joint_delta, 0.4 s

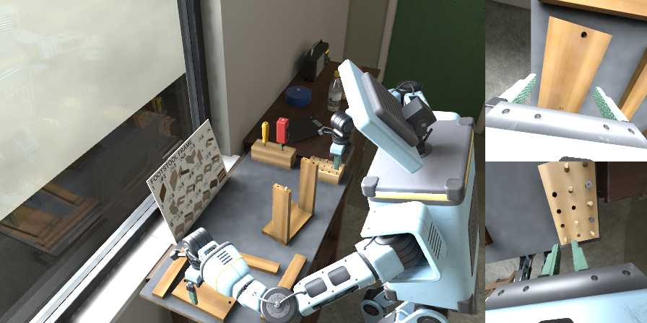R joints 99 76 -92 131 81 -84 55, 343 -333 945, -1 0 -100, 1 -100 0, 22. L joints 75 45 -51 75 64 -97 18, 557 391 905, 0 0 -100, -3 -100 0, 110. Torso joints 472. Base. Camera 37 1062 2078, 37 -69 -62, -89 -45 -4

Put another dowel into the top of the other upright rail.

R482496492494478518501500 B500500500
